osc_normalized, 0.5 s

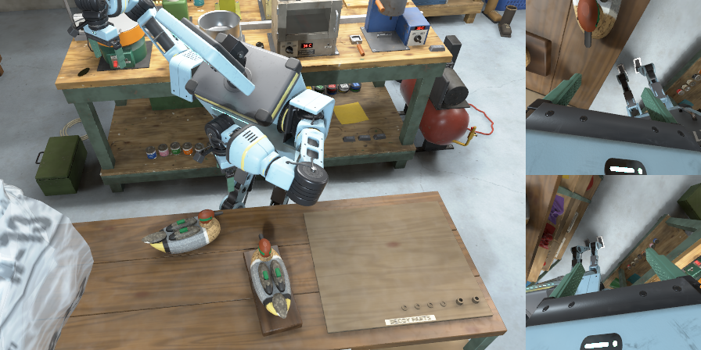R 308 -392 444, 0 0 -100, 0 -100 0, 110. L 345 105 189, 1 0 -100, -56 -83 0, 107. Base. Camera 1042 750 1221, -55 -39 -74, -56 83 -1

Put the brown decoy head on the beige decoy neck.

[0.000, 0.000, 0.000, 0.000, 0.000, 0.000, -1.00, -0.030, -0.003, 0.002, 0.000, 0.000, 0.000, -0.95, 0.000, 0.000, 0.000]
